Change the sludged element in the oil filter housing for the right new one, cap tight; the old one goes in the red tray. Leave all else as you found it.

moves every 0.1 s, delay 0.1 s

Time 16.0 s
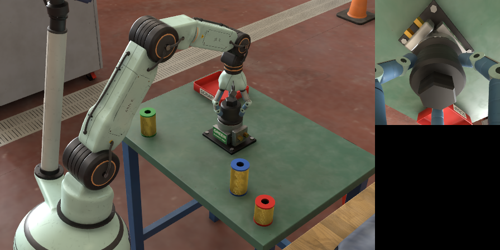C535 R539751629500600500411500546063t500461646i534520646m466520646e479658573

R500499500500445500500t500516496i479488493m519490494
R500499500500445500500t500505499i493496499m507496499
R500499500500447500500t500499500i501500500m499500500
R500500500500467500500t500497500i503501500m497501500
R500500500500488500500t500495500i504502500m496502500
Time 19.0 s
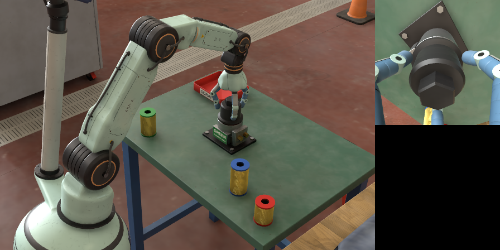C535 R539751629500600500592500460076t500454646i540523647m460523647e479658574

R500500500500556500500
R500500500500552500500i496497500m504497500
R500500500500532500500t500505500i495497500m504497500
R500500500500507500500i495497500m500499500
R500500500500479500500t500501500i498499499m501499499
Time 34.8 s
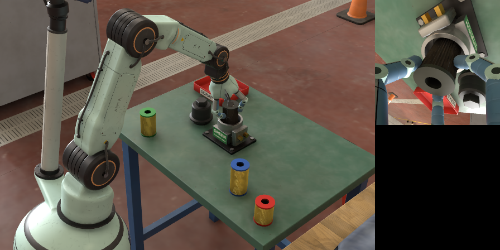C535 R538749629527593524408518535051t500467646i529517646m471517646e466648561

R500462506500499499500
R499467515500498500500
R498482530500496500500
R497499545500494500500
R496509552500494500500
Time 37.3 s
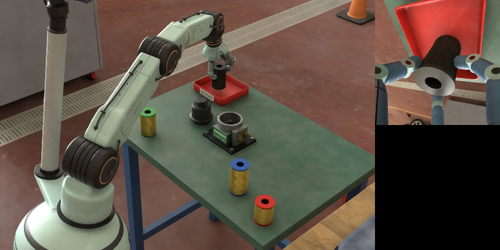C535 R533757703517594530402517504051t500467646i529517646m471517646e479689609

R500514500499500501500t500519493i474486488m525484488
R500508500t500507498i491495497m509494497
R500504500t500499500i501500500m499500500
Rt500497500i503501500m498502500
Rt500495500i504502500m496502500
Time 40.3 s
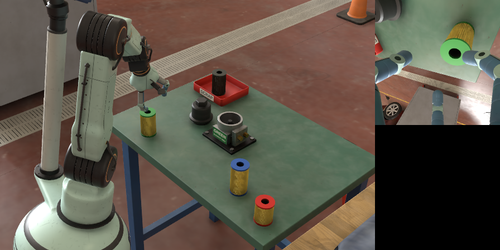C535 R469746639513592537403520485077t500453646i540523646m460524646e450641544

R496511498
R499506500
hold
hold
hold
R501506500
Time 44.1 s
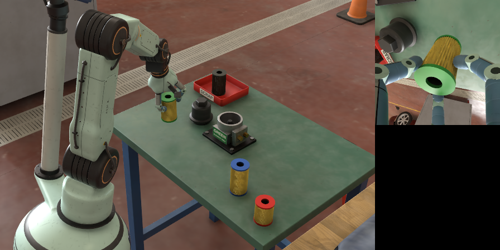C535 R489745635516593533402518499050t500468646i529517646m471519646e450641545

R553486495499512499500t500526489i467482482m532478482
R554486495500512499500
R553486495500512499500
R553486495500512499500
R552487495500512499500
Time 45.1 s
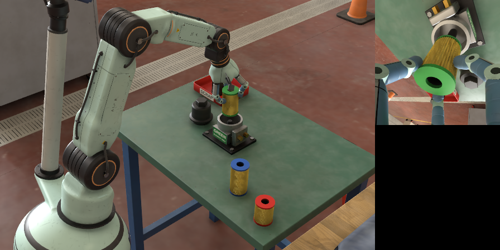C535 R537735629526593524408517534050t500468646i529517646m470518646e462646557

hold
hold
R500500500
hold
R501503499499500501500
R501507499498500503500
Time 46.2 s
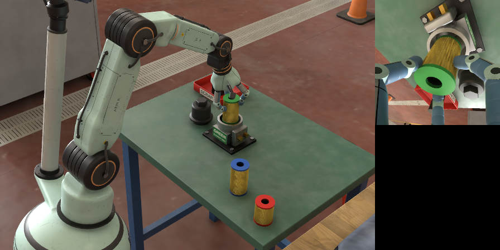C535 R538744629524594522407516534050t500468646i529517646m470518646e465647560

R500518500
R500516500i467482481m532478482
R500513500
R500510500
R500508500
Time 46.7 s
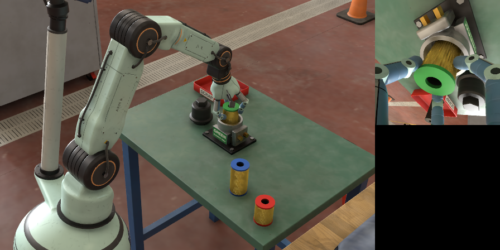C535 R538751629524594522407516534050t500468646i528517646m470518646e468649563

hold
R500503500
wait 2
Rt500513496i483490493m518489493
Rt500501500i499500500m501500500
Rt500498500i502501500m498501500
Rt500496500i503502500m497502500
Rt500494500i505503500m496502500
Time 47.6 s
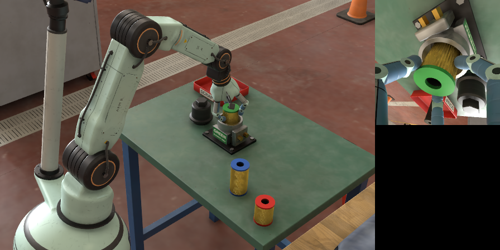C535 R538753629525594522407516534055t500466646i529518646m467519646e468649563

Rt500494500i506502500m496502500
Rm499501500
Ri502500500
R500497500t500493500i506503500m495503500
R500490500
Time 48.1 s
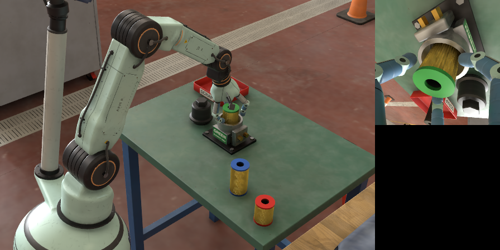C535 R538753629524594522407516534065t500459646i535520646m464521646e469650563

R498480501499499501500
R496470504499497501500
R492473510497493501500
R486487518495488503500
R483501523493484504500
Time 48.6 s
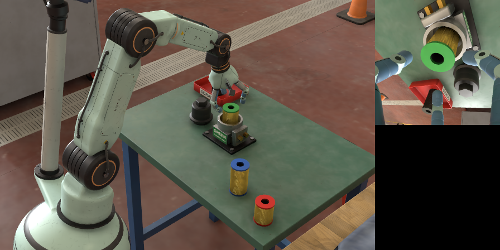C535 R536742631521596520405516526077t500453646i540523646m459523646e466648561

R482509524493483504500
R482512524493483503500t500496500i504502500m496502500
R482513523493484503500
R481513524493484504500
R481513524493483504500
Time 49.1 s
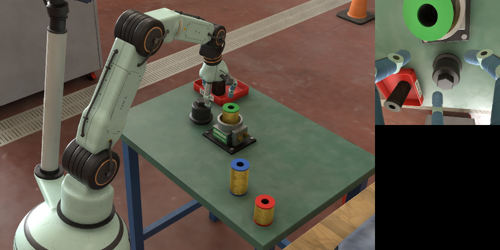C535 R526747644510599512401510494084t500450646i543525646m457525646e470653571

R481513524494483504500
R482513523494484504500
R485511519494486503500
R489508514496490502500
R493504508498494501500
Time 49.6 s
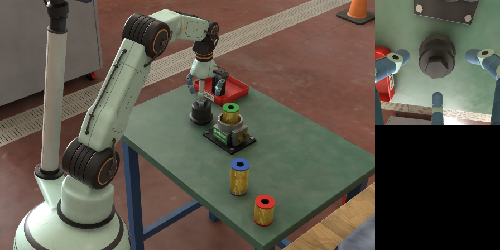C535 R517753655501600502406502467085t500449646i544525646m456525646e473661584

R497502503
hold
hold
hold
R501504500t500501500i499500500m501500500
R501509500
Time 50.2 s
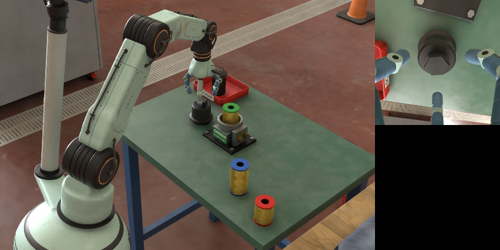C535 R515755657501600500407500462085t500449646i544525646m456525646e473662586

R501517500500498500500
R501523500500495500500
R501525500500493501500
R500524500500492501500
R500518500501493500500t500506500i493496500m507496500
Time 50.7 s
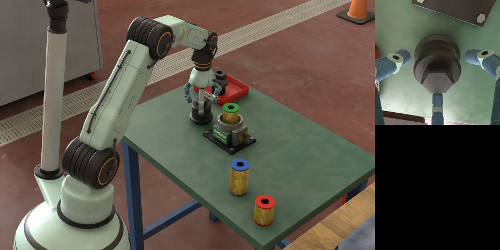C535 R515765657500600500411499455084t500450646i543525646m456525646e475665589

R500511500501495500500t500503500i497498500m503498500
R500505499t500507499i491494499m509494499
Rt500499500i501500500m499500500
Ri502501501
Rt500504501i497498501m504498501
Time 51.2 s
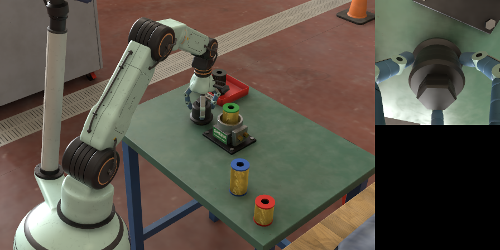C535 R515770657499600500414500450072t500455646i538522646m462522646e476667590

Rt500505500i496498500m504498500
Rt500505500
Rt500501500i496498500m499500500
Ri499500500m501499500
Rt500511498i487492497m514492497
Rt500522494i475485491m528484490
Rt500529490i466480484m535480484
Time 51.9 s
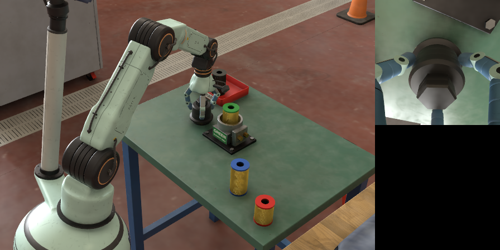C535 R515770657499600501414500450065t500459646i535520646m464521647e476667590

hold
hold
R500493500
R500485500
R500473500
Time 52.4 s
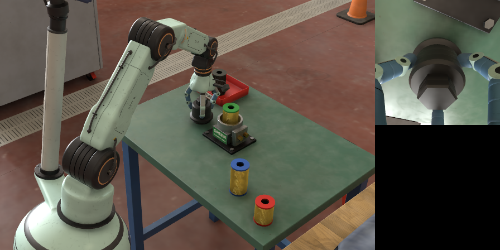C535 R515768657499600501414500450062t500461646i534519646m466520646e476666590

R501464498
R504459495
R508459491
R513458486499499500500
R517461480
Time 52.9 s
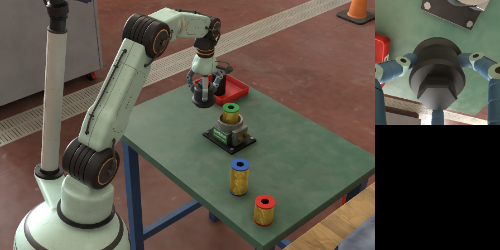C535 R518748654500600501414500450062t500461646i534519646m466520646e473661584

R523465474
R527469469
R530473465500499500500
R530479465i467482484m533479484
R526493469
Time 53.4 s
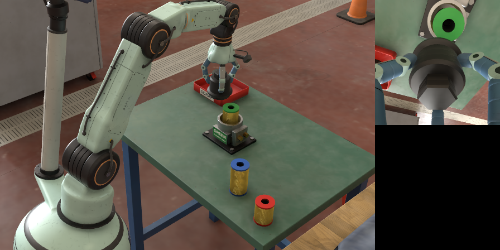C535 R531731638499600501414500448062t500461646i534519646m466520646e473656575

R521507476
R513514486
R505514495
R500509500
hold
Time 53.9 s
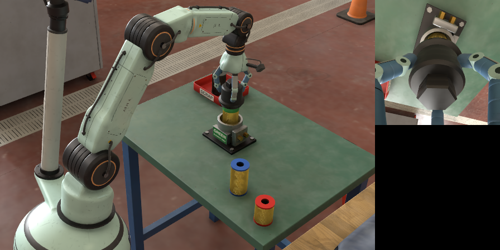C535 R539735629499600500414500448062t500461646i533519646m466520646e476656571

hold
hold
R500504499
R500509499500499499500
R500514500
R499516500
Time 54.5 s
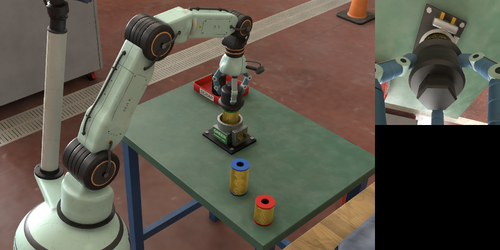C535 R539737629500600500415500448062t500461646i533520646m466520646e476656571

R500520500
R500522500
R500518500
R500513500
R500510500
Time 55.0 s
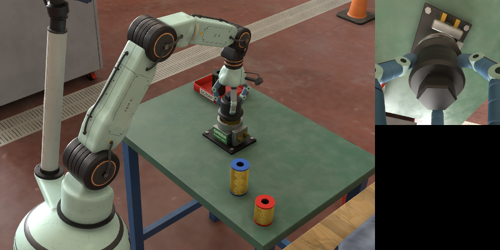C535 R539747629500600500415500447062t500461646i533520646m466520646e478657573

R500508500
hold
R500501500500504500500t500526491i469481485m532480485
R500502501500523500500t500524492i470483487m530481487
R500502501500544500500t500523493i471484488m529482488
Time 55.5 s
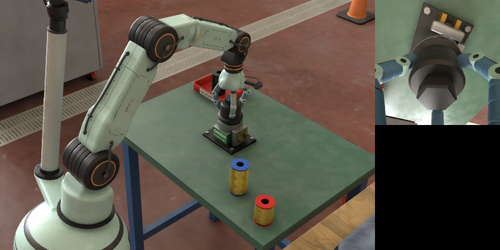C535 R539750629500600500414500449062t500461646i533519646m466520646e478658573

R500502501499555500500t500522493i472484488m528482488
R500502501499557500500i473485489m527482489
R500502501500556500500t500522494
R500502501500557500500
R500502501500557500500
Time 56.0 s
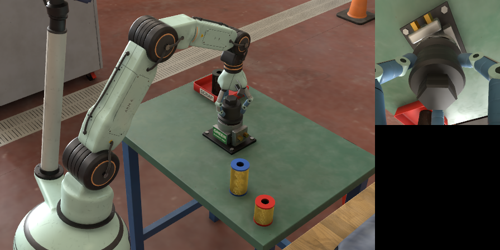C535 R538750629500600500405500530062t500460646i534519646m466520646e478658573

R500502501500556500500
R500502500500555501500
R500502500500556501500m526483489
R500502500500556501500
R500502500500556501500t500521494
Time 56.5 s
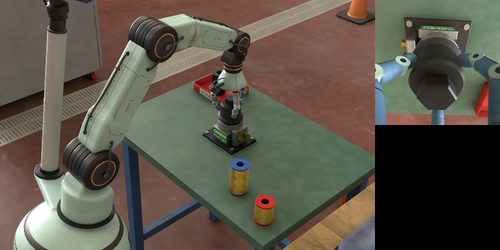C535 R538750629500600500478500598062t500460646i533519646m466520646e478658573

R500502500500556501500i474485490
R500502500500557501500
R500502500500557501500
R500502500500557501500
R500502500500556500500
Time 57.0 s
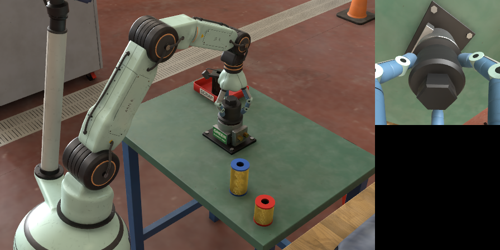C535 R539750629500600500580500560062t500460646i534519646m466520646e478658573

R499502500500556500500
R499502500500557501500
R499502500500557501500
R499502500500556500500
R499502500500556500500
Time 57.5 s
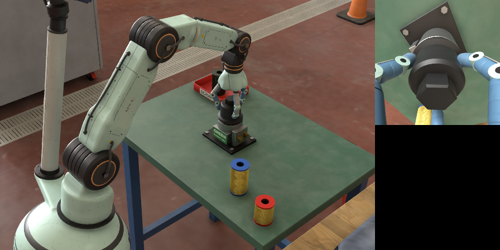C535 R539750629500600500592500460063t500460646i534519646m466520646e479658574

R499502500500557500500
R499502500500556500500
R499502500500556500500
R499502501500556500500
R499502501500557500500t500522493i473486489m526482489
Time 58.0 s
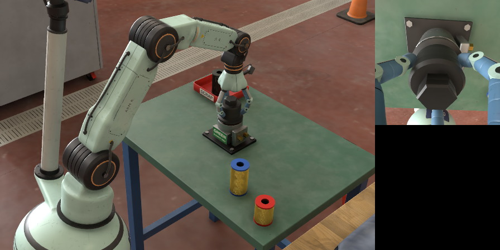C535 R539751629500600500522500403062t500460646i534519646m466520646e479658573

R499502501500553500500
R499502501500533500500
R499501501500513500500
hold
hold
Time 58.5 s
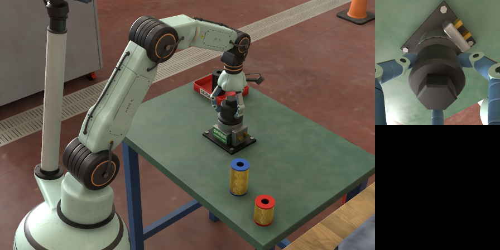C535 R539751629500600500444500417062t500460646i534519646m466520646e478658573

R500502501t500517496i479489493m520486493
Rt500506499i492496499m507495499
Rt500499500i501500500m499500500
Rt500497500i502501500m498501500
Rt500498500
hold
R500500500500496500500t500497500i502501500m497501500
R500499500500477500500i503501500
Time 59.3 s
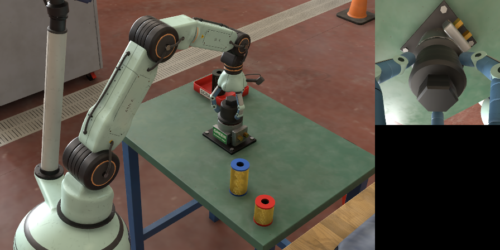C535 R539751629500600500444500417068t500457646i536521646m464521646e479658574

R500499500500456500500t500498500m498501500
R500499500500446500500t500499500i502501500m499501500
R500499500501444500500i501501500
R500499500501444500500i501501500
R500499500500445500500m499500500
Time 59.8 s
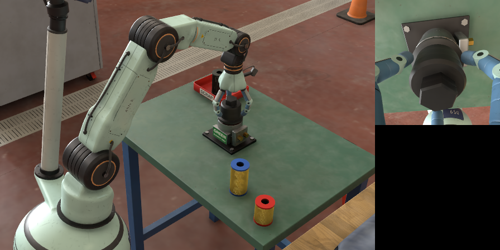C535 R539751629500600500516500401074t500455646i539522646m461523646e478658573

R500500500500445500500
R500500500500444500500
R500500500500444500500
R500500500500444500500
R500500500500444500500
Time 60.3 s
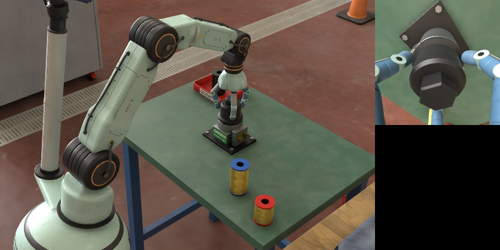C535 R539751629500600500589500455075t500455646i540522646m461522646e478658573

R500500500500445500500
R500500500500445500500
R500500500500445500500
R500500500500445500500
R500500500500444500500
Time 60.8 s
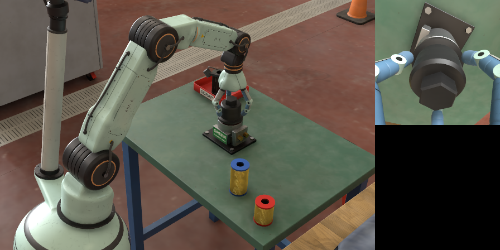C535 R539751629500600500584500554075t500455646i540522646m461522646e478658573

R500500500500444500500
R500500500500444500500
R500500500500445500500
R500500500500445500500t500505500i496498500m504498500
R500500500500444500500
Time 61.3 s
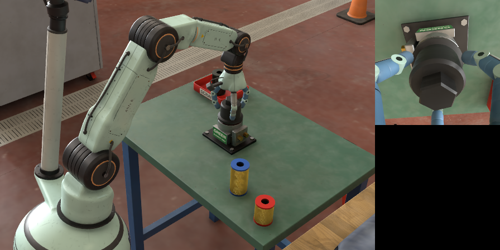C535 R539751629500600500495500600075t500455646i540522646m461522646e478658573

R500500500500448500500i496498500
R500500500500467500500t500501500i496498500m504498500
R500500501500492500500t500499500i496498500m500500501
R500500501500521500500t500501500i499499500m501500500
R500501500500544500500t500512498i486492497m513493497
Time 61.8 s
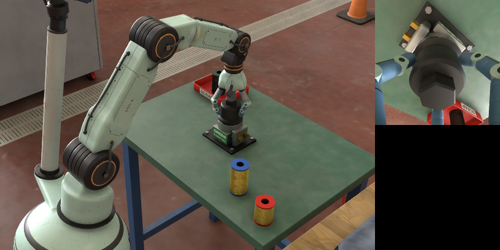C535 R539751629500600500424500565067t500458646i536521646m464520646e479658574

R500501500500555500500t500523494i473486490m527485490
R500500500500557500500t500529490i465481484m534480484
R500500500500555500500m532481485
R500500500500555500500t500526491i468483486m531482486
R500500500500556500500t500524492i470483487m529482488
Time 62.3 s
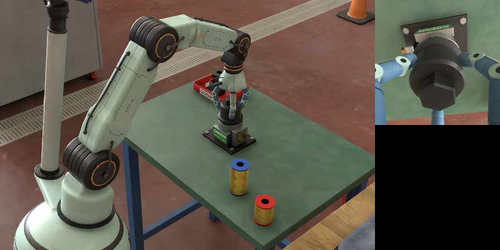C535 R539751629500600500500500600062t500461646i534519646m466520646e479658573

R500500501500556500500i470484488
R500500501500555500500t500523493i471484488m528483489
R500500500500556500500
R500500500500556500500t500522493i472484489m528484489
R500500500500555500500
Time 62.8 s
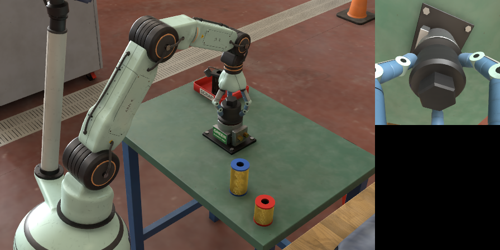C535 R539751629500600500591500541063t500461646i534520646m466520646e479658573

R500500500500556500500
R500500500500556501500i472485489m527483489
R500500500500555501500
R500500500500556500500
R500500500500556500500
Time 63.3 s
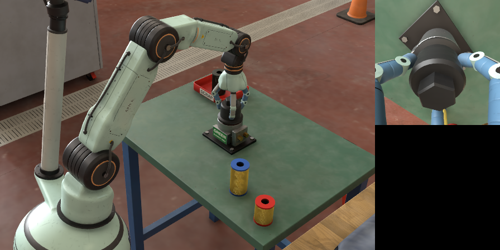C535 R539751629500600500581500442063t500461646i534520646m466520646e479658573

R500500500500556500500
R500500500500555500500
R499500500500556500500t500517496i479488493m521488493
R499500500500556500500t500506499i493496499m507496499
R500500500500552500500t500499500i501501500m499500500
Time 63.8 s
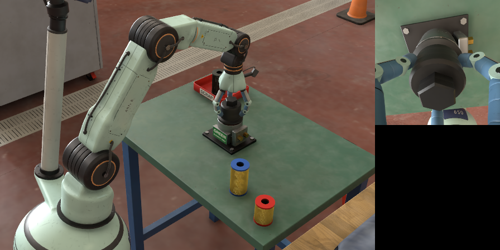C535 R539751629501600500490500400063t500461646i534520646m466520646e478658573

R500500500500532500500t500497500i502502500m497501500
R500500500500512500500t500495500i503503500m496502500
hold
Rt500498500i502502500
R500500500500496500500t500499500i502501500m498501500
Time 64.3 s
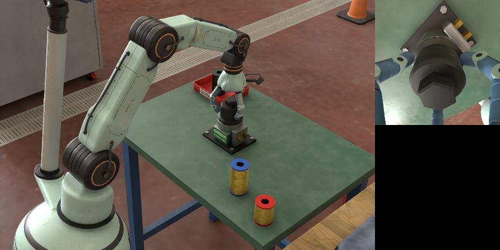C535 R539751629501600500443500418072t500455646i538522646m462522646e478658573

R500500500500477500500
R500500500500456500500
R500500500500446500500
R500500500500444500500
R500500500500444500500
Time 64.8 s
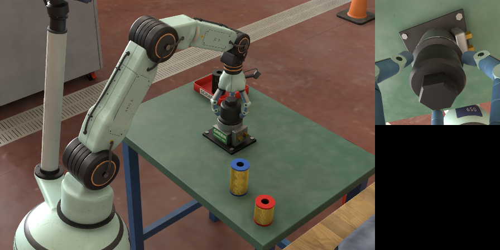C535 R539751629501600500495500400075t500455646i539523646m461523646e478658573

R500500500500445500500
R500500500500445501500
R500500500500444501500
R500500500501444500500
R500500500501444500500
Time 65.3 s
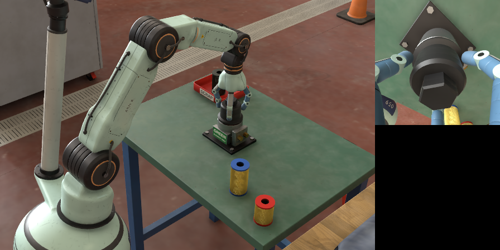C535 R538751629500600500584500445075t500455646i539523646m461523646e479658574

R500500500500445500500
R500500500500444500500
R500500500500443500500
R500500500500444500500
R500500500500445500500
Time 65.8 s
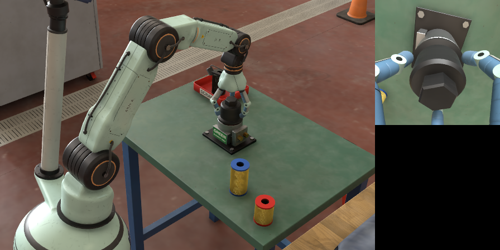C535 R538751629499600500589500546075t500455646i539523646m461523646e479658573

R500500500500444500500
R500500500500445500500
R500500500500445500500
R500500500500444500500
R500500500501445500500t500505500i496497500m504498500
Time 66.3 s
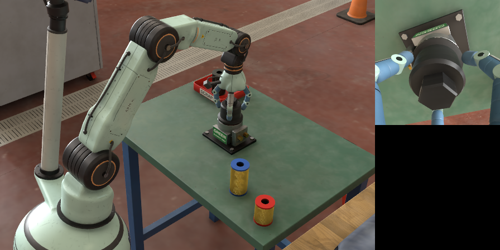C535 R538751629500600500505501600075t500455646i539523646m461523646e479658574

R500500500501444500500
R500500500500448499500t500505500m504498500
R500500500500467499500t500500501i496498500m504498500
R500500501500493500500t500499500i496498500m504498500
R500500501500522500500t500505499i494497499m506497499
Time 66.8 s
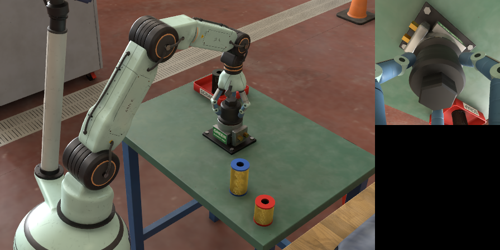C535 R539751629500600500425500566067t500458647i536520646m464521646e478658573

R500500500500544500500t500517496i480489494m519489495
R500500500500554500500t500527491i468483486m530482487
R500500500500556500500t500529490i465481483m533480484
R500500500500556500500t500527491i467482485m531481486
R500500500500556501500t500525492i469483487m530482487
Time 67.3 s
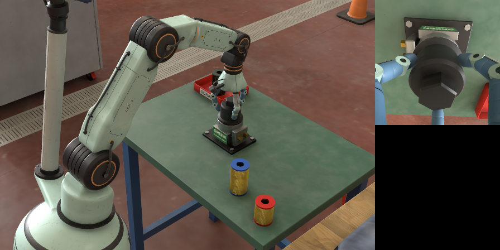C535 R539751629500600500478500598063t500460646i534519646m466520646e479658574

R500500500500556501500t500524493i471483488m529483488
R500500500500556500500t500523493i472483488m528483489
R500500500500555500500i472484488m527483489
R500500500500556500500t500522493
R500500500500556500500
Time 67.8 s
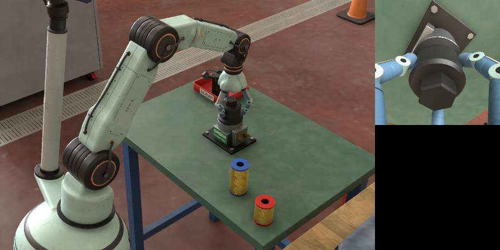C535 R539751629500600500580500560063t500460646i534520646m466520646e479658574

R499500500500555500500
R499500500500556501500i473484489m527484489
R500500500500557501500
R500500500500557500500
R499500500500556500500
